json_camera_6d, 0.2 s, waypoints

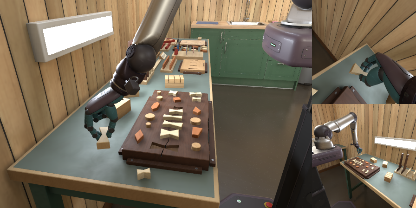R -147 84 622, 0 90 44, -99 6 -12, 11, tips 15 34 124, 24 59 125, 6 59 125, -10 43 56, -22 42 51. Base. Camera 429, -1 -90 -43
{"arm": {"position": [-0.147, 0.084, 0.622], "rotation": [0.135, 0.435, -0.890, -0.991, 0.063, -0.120], "gripper": 0.011, "thumb": [0.015, 0.034, 0.124], "index": [0.024, 0.059, 0.125], "middle": [0.006, 0.059, 0.125], "ring": [-0.010, 0.043, 0.056], "little": [-0.022, 0.042, 0.051]}, "base": [0.000, 0.000, 0.000]}

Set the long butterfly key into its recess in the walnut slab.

{"arm": {"position": [-0.118, 0.082, 0.621], "rotation": [0.352, 0.402, -0.846, -0.936, 0.158, -0.315], "gripper": 0.000, "thumb": [0.016, 0.044, 0.121], "index": [0.023, 0.055, 0.124], "middle": [0.006, 0.054, 0.123], "ring": [-0.010, 0.043, 0.056], "little": [-0.022, 0.042, 0.051]}, "base": [0.000, 0.000, 0.000]}
